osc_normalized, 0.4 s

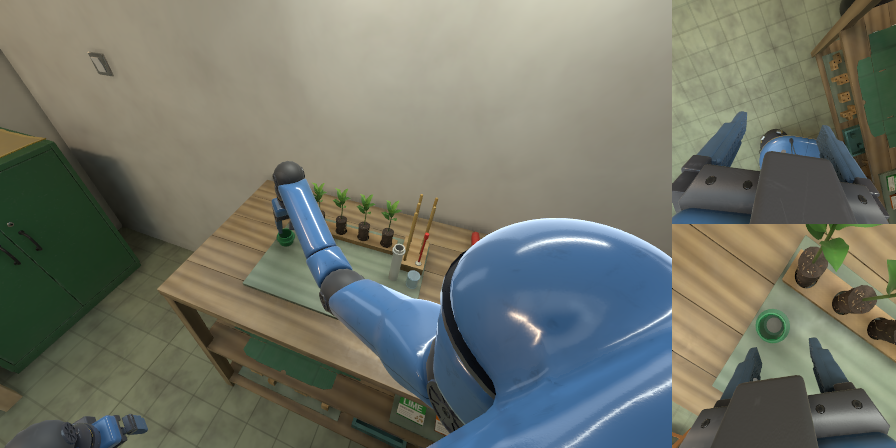R 699 -355 113, 24 -7 -97, -27 -96 0, 64. L 466 219 22, 26 0 -97, 0 -100 0, 94. Base. Camera 95 -52 737, 57 -46 -68, -62 -78 0

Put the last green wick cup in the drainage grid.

[0.099, 0.058, -0.026, -0.003, 0.000, 0.118, -0.37, 0.000, 0.000, 0.000, 0.000, 0.000, 0.000, -1.00, 0.000, 0.000, 0.000]
